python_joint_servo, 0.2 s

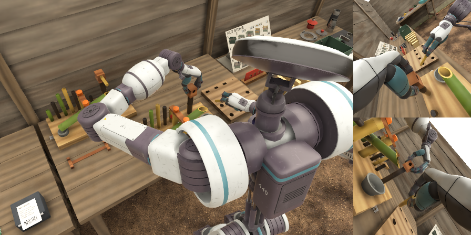R joints -9 47 -11 128 -8 -14 18, 535 -238 932, 76 2 -65, 51 61 60, 7, tips 22 43 153, 29 73 154, 6 68 155. L joints 77 32 -75 100 82 -59 -18, 628 -71 1007, -1 -1 -100, -18 98 -1, 38, tips 23 -28 153, 30 -86 155, 6 -86 154. Torso joints 551. Base. Camera -297 423 1985, 60 -26 -76, -39 -92 1
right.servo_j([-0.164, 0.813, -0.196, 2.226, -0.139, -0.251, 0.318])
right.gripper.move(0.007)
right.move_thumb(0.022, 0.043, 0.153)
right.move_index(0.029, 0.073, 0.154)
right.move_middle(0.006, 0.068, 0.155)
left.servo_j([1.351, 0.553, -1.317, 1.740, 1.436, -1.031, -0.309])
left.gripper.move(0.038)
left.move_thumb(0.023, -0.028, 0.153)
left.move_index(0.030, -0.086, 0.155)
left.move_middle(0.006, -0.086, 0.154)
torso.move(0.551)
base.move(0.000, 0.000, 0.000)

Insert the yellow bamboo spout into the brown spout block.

right.servo_j([-0.233, 0.626, -0.182, 2.221, -0.304, -0.072, 0.208])
right.gripper.move(0.000)
right.move_thumb(0.022, 0.057, 0.149)
right.move_index(0.029, 0.065, 0.151)
right.move_middle(0.006, 0.063, 0.152)
left.servo_j([1.351, 0.553, -1.318, 1.740, 1.435, -1.031, -0.309])
left.gripper.move(0.023)
left.move_thumb(0.025, -0.054, 0.146)
left.move_index(0.030, -0.069, 0.150)
left.move_middle(0.007, -0.077, 0.151)
